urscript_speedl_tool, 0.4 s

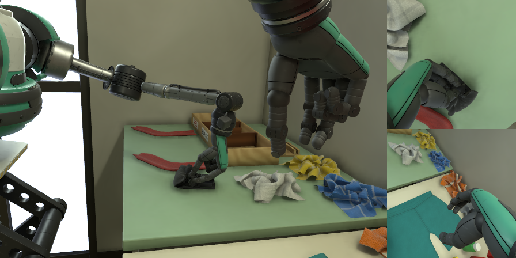R 122 99 339, -1 100 1, 78 0 63, 49, tips 15 15 125, 23 79 126, 6 79 126, -10 40 66, -22 39 59. L 16 341 786, -76 64 11, -64 -77 9, 0, tips 18 -43 123, 28 -57 126, 4 -49 122, -10 -41 58, -22 -42 52. Base. Camera 377, 1 26 97, 100 -4 0

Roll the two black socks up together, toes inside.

speedl(in_tool([0.000, 0.000, 0.000, 0.00, 0.00, 0.00]), a=5) # right
rq_move(124) # right
set_thumb([0.000, 0.000, 0.000]) # right
set_index([0.000, 0.000, 0.000]) # right
set_middle([0.000, 0.000, 0.000]) # right
set_ring([0.000, 0.000, 0.000]) # right
set_little([0.000, 0.000, 0.000]) # right
speedl(in_tool([-0.001, -0.017, -0.013, 0.25, 0.02, -0.03]), a=5) # left
rq_move(218) # left
set_thumb([-0.007, 0.051, 0.013]) # left
set_index([0.002, -0.026, 0.006]) # left
set_middle([0.004, -0.031, 0.009]) # left
set_ring([0.000, 0.002, 0.013]) # left
set_little([0.000, 0.004, 0.010]) # left
set_base([0.000, 0.000, 0.000])
